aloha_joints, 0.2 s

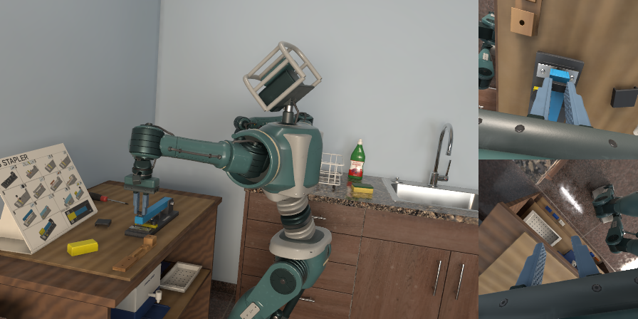R joints 126 72 -121 125 -80 86 -25, 356 -300 179, 1 1 -100, -97 26 0, 37. L joints 106 53 -117 108 -85 73 -23, 440 250 101, 1 -1 -100, 97 26 1, 19. Torso joints 389. Base. Camera -475 1333 577, 44 -88 -19, -88 -46 9
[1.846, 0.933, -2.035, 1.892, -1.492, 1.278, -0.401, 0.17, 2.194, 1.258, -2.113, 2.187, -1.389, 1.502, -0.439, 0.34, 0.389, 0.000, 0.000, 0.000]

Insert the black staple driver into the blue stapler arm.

[1.840, 0.932, -2.037, 1.891, -1.497, 1.273, -0.401, 0.00, 2.195, 1.257, -2.112, 2.187, -1.389, 1.503, -0.439, 0.34, 0.389, 0.000, 0.000, 0.000]
